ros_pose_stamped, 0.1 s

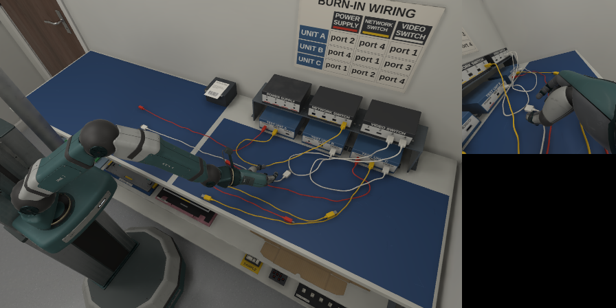R 611 507 942, 13 85 -52, 99 -16 -1, 22, tips 15 21 125, 15 73 126, 6 44 74. Base. Camera 867 -40 1819, -38 49 -78, 86 50 -10
pose: {position: {x: 0.6107, y: 0.5065, z: 0.9416}, orientation: {x: -0.664, y: -0.563, z: -0.372, w: 0.323}}
gripper: {position: 0.0222}
thumb: {thumb_x: 0.0149, thumb_y: 0.0209, thumb_z: 0.1245}
index: {index_x: 0.0149, index_y: 0.0727, index_z: 0.1257}
middle: {middle_x: 0.0065, middle_y: 0.0437, middle_z: 0.0740}
base: {forward: 0.0000, left: 0.0000, turn_left: 0.000}

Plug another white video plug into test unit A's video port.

pose: {position: {x: 0.6405, y: 0.5031, z: 0.9125}, orientation: {x: -0.669, y: -0.556, z: -0.380, w: 0.315}}
thumb: {thumb_x: 0.0150, thumb_y: 0.0210, thumb_z: 0.1245}
index: {index_x: 0.0148, index_y: 0.0724, index_z: 0.1257}
middle: {middle_x: 0.0064, middle_y: 0.0438, middle_z: 0.0741}
base: {forward: -0.0001, left: 0.0000, turn_left: 0.000}
